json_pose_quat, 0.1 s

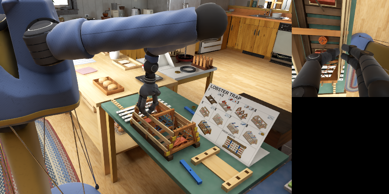R 530 -141 936, -7 -3 -100, -98 -19 7, 1, tips 0 -12 176, 15 11 178, -15 11 178. Camera 96 -1127 1575, 35 82 -45, 92 -39 1
{"arm": {"position": [0.530, -0.141, 0.936], "rotation": [0.034, 0.770, -0.636, -0.016], "gripper": 0.001, "thumb": [0.000, -0.012, 0.176], "index": [0.015, 0.011, 0.178], "middle": [-0.015, 0.011, 0.178]}}

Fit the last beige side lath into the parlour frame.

{"arm": {"position": [0.530, -0.143, 0.930], "rotation": [0.030, 0.771, -0.636, -0.020], "gripper": 0.000, "thumb": [0.000, 0.011, 0.164], "index": [0.015, -0.007, 0.170], "middle": [-0.015, -0.008, 0.169]}}
